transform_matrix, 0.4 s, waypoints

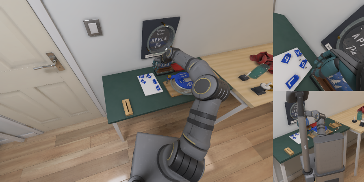R 639 103 932, 0 2 -100, 84 55 1, 15, tips 12 25 105, 20 53 105, 5 53 105. Base. Camera 13 169 1461, 59 8 -80, 13 -99 0
matrix: -0.547 0.837 -0.001 0.639 0.837 0.546 0.024 0.103 0.021 0.012 -1.000 0.932; gripper: 0.015; thumb: 0.012 0.025 0.105; index: 0.020 0.053 0.105; middle: 0.005 0.053 0.105
base: 0.000 0.000 0.000

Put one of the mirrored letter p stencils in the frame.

matrix: -0.863 0.506 -0.004 0.605 0.506 0.863 -0.001 0.203 0.003 -0.003 -1.000 0.858; gripper: 0.016; thumb: 0.013 0.025 0.104
